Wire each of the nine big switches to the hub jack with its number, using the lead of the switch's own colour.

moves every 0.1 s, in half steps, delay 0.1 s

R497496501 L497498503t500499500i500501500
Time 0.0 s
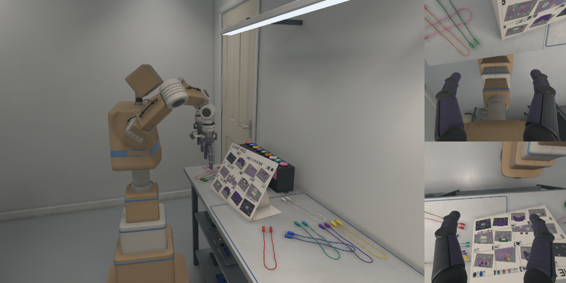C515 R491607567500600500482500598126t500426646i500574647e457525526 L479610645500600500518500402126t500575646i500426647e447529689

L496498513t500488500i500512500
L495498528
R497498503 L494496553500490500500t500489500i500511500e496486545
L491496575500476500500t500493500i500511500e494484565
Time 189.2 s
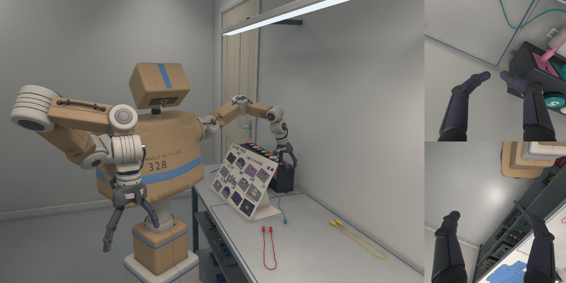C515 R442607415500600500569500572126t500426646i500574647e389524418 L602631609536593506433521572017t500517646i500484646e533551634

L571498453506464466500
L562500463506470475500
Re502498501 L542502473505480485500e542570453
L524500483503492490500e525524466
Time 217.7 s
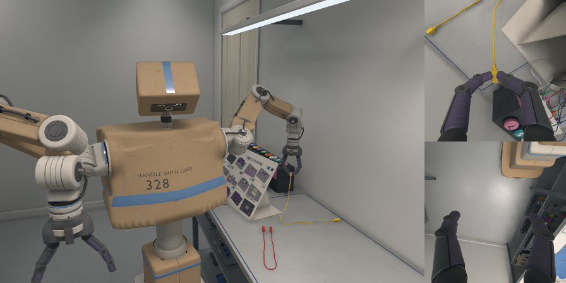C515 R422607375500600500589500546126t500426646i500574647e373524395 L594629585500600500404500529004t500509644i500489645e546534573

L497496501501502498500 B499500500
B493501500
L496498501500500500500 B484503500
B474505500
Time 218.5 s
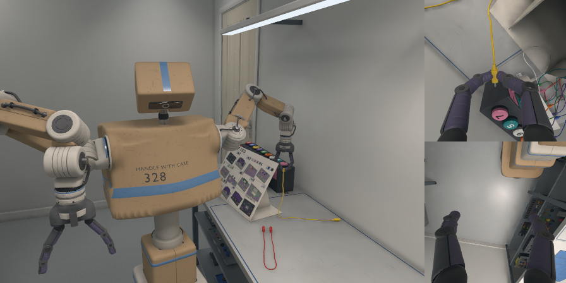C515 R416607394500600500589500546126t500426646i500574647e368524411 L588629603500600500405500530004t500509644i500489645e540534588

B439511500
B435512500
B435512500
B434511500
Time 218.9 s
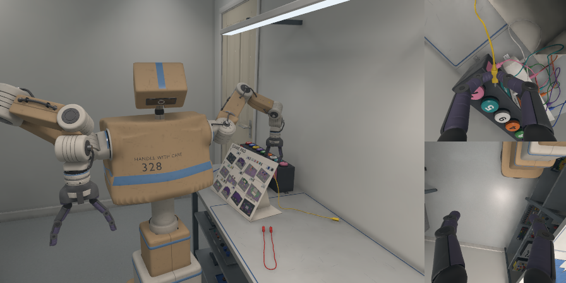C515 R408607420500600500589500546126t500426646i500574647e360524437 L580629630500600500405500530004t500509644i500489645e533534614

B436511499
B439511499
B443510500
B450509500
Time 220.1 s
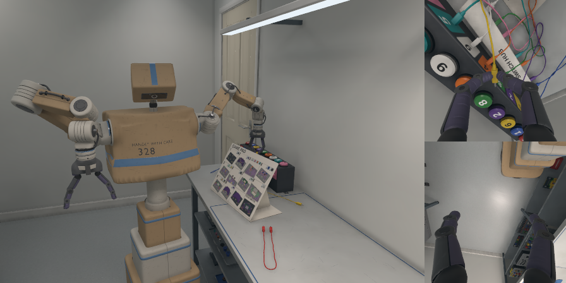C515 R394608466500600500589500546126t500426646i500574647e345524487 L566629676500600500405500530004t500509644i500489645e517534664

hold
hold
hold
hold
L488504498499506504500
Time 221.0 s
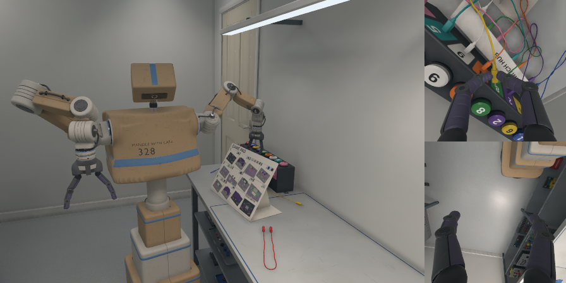C515 R394607466500600500589500546126t500426646i500574647e345524486 L561633675494600498408495539004t500509644i500489645e518535663

L434550483502546513500
L444542484502542507500
L454534486503538503500
L457536489503536499500
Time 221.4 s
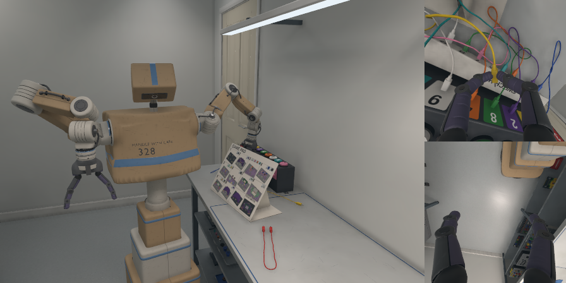C515 R394607466500600500589500546126t500426646i500574647e345524486 L548644671484599503426486566004t500509644i500489645e519536664

L457540489501538496500
L463548490498540493500e496508505
L469554492495540490500e506508502
L478548497493532489500e508512502
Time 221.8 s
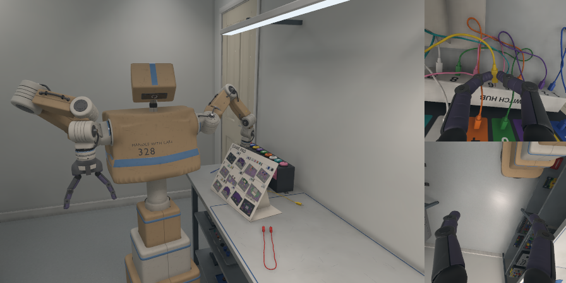C515 R394608466500600500589500546126t500426646i500574647e345524487 L540654669488599508448487585004t500509644i500489645e518538666

L491540501491522489500e499520510
L503538509491520489500
L512538516490518491500
L517522518494512494500
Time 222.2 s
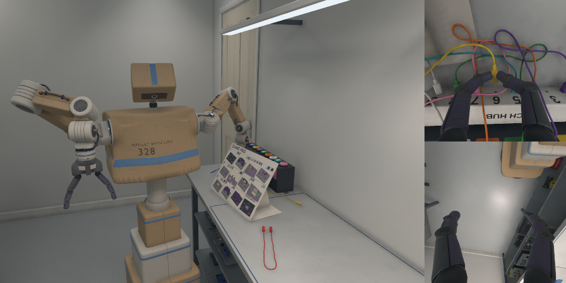C515 R394607466500600500589500546126t500426646i500574647e345524486 L538664669497600503466496594004t500509644i500489645e518543668

L518506516497504497500
L512498508
hold
hold
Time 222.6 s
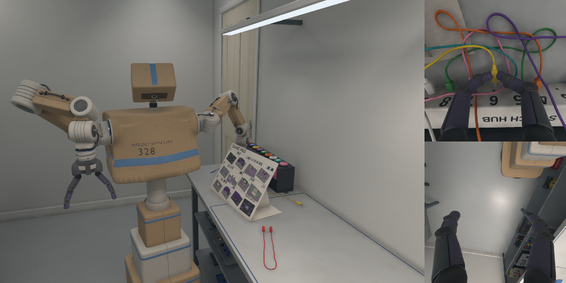C515 R394607466500600500589500546126t500426646i500574647e345524486 L542668672500600500471500596004t500509644i500489645e519546669

hold
hold
hold
hold
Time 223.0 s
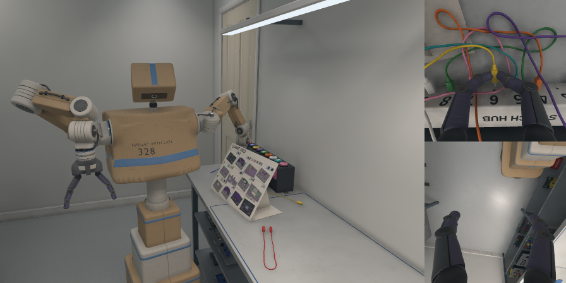C515 R394608466500600500589500546126t500426646i500574647e345524486 L542668672500600500471500596004t500509644i500489645e519546669

hold
hold
hold
hold
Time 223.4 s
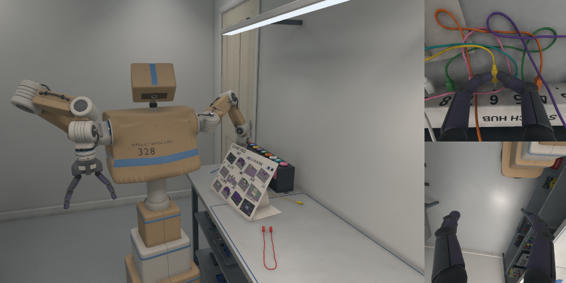C515 R394607466500600500589500546126t500426646i500574647e345524486 L542668672500600500471500596004t500509644i500489645e519546669

hold
L503496499
L507496498
L508498501
L510498503
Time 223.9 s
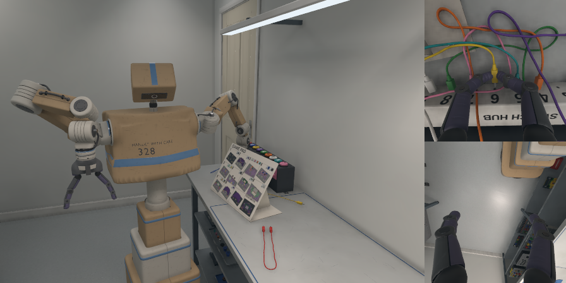C515 R394607466500600500589500546126t500426646i500574647e345524486 L543668671500600500471500596004t500509644i500489645e519546668

L510498503
L508496502
L509496505
L511498506
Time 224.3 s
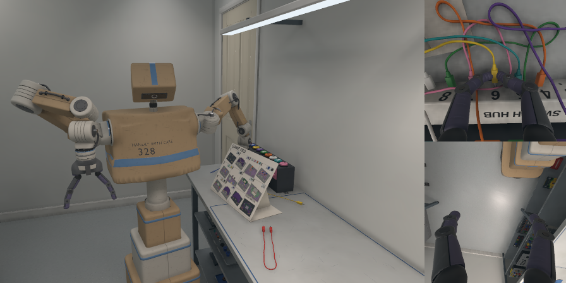C515 R394608466500600500589500546126t500426646i500574647e345524486 L545668672500600500471500596004t500509644i500489645e520547668

L513498504
L517498505
L517498507
L519498506
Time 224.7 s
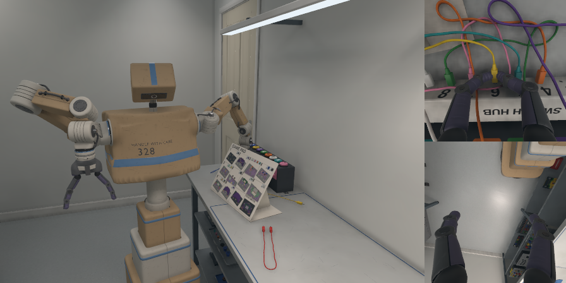C515 R393608466500600500589500546126t500426646i500574647e345524486 L546667672499600500471500596004t500509644i500489645e522547668

L523500507
L527500508
L529500509
L523500507
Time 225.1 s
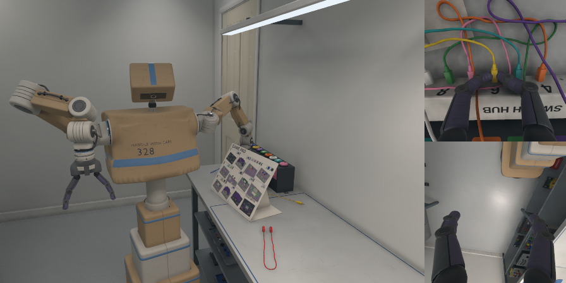C515 R393608466500600500589500546126t500426646i500574647e345524486 L548667673498600500471500596004t500509644i500489645e523548667

hold
hold
L521500507i500549458
L517496505501500496500t500471481i500543468
L510484503503502499500t500488494i500522489
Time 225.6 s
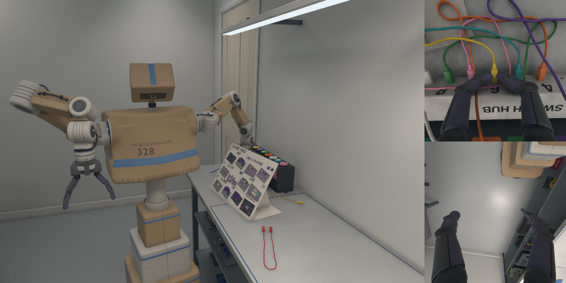C515 R393608466500600500589500546126t500426646i500574647e345524486 L548667673498600500471500596004t500509644i500489645e523548667

L504468501506502502500t500505501i500499500
L500454500509502505500t500509502i500493501
L500448500511502506500t500514504i500487503
L502446501510504507500t500511503i500488503
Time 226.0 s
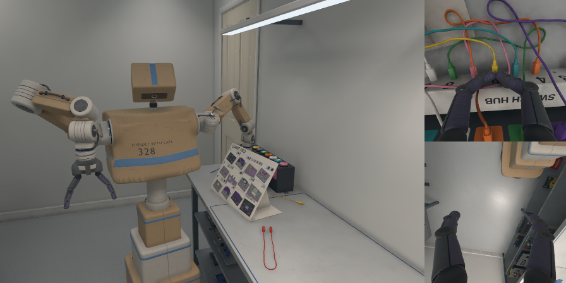C515 R394607466500600500589500545126t500426646i500574647e345524487 L548662673497600504473495596003t500511644i500491644e523543665

L502444501510504507500t500507502i500492502
L504438495510506507500i500495501
L507428492513512506500t500499500i500500499
L512420483516520503500t500491497i500511497
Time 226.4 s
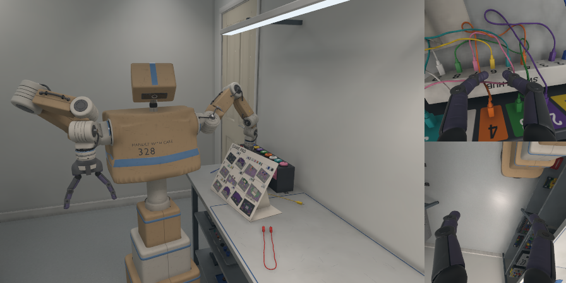C515 R394608466500600500589500546126t500426646i500574647e345524486 L549650672492599512477486596026t500522647i500479647e524533660

L519418473515526499500t500485494i500520493
L529428461513534493500t500482492i500525489
L533444454508540488500t500504502i500495502e480464477
L531462455502540486500e465496518
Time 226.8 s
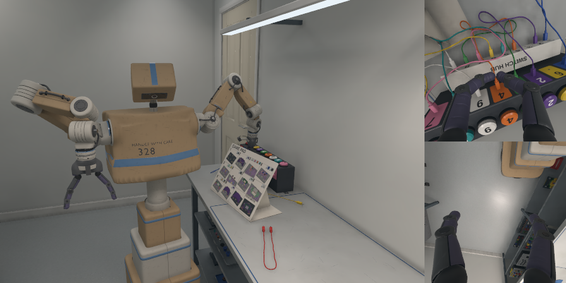C515 R394608466500600500589500546126t500426646i500574647e345524486 L554633667496597525496475597000t500508642i500495642e523521650

L527476460498536487500e452550573
L533480454495540482500i500494502e450588593
L541480444493548477500e456604585
L545484432487556475500e466620573
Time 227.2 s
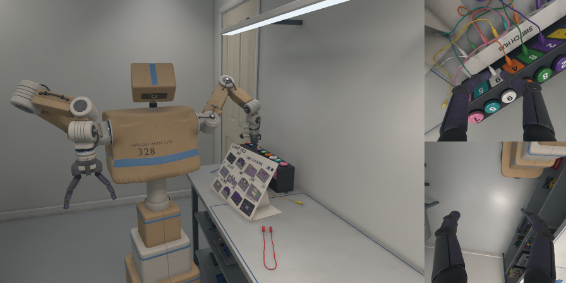C515 R393608466500600500589500546126t500426646i500574647e344524487 L562627656516596523522474594016t500517646i500484646e513529662

L545488424481560473500e472638561
L541494429478556476500e480640542
L537500436477550480500e490638524
L530504446478540485500e495604509
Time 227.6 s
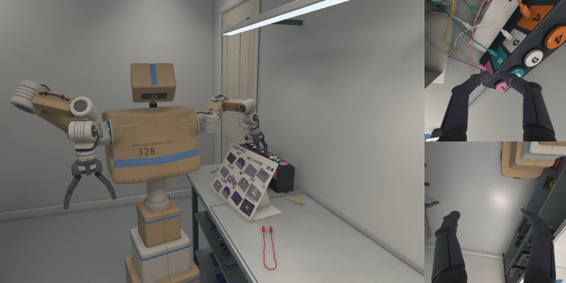C515 R394608466500600500589500546126t500426646i500574647e345524486 L573624640539592499556478580017t500517646i500483647e506557675

L526506452481534488500e500568500
L529510448483530493500e516526497
L537516443484528497500e534510492
L540522441489522503500
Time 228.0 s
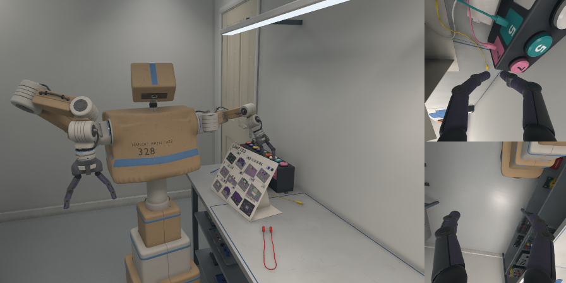C515 R394607466500600500589500546126t500426646i500574647e345524486 L580626628543586474574483565017t500517646i500483647e508573676

L539526443494514506500
L542532442501506509500
L540536446508500513500
L545542443515494519500
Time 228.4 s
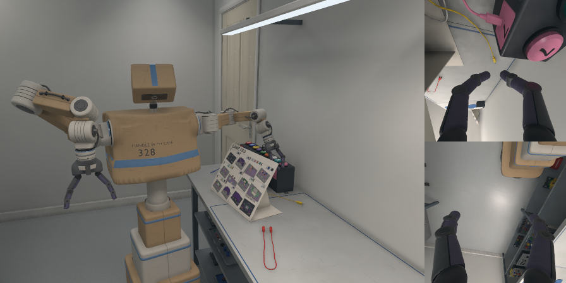C515 R394607466500600500589500546126t500426646i500574647e345525487 L590633614535587465582489556017t500517646i500483647e522573671

L550550442520488523500
L553556437524486529500
L553558437528484530500
L547556444527484527500
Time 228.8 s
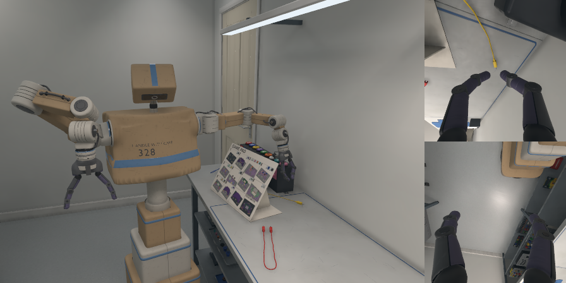C515 R394608466500600500589500546126t500426646i500574647e344525487 L601645602520596480580496561017t500517646i500483647e548569651

L537544455522486524500e565506342
L527528469515490517500e537504365
L517512480508494507500e518504409
L506502494504496501500
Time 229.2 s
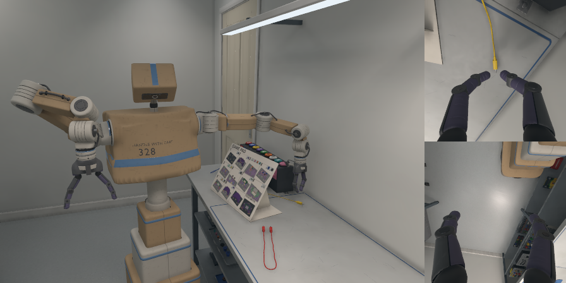C515 R394608466500600500589500546126t500426646i500574647e344524487 L609656592502600497574501568017t500517646i500483647e563570618

hold
L497498501
hold
L498498499
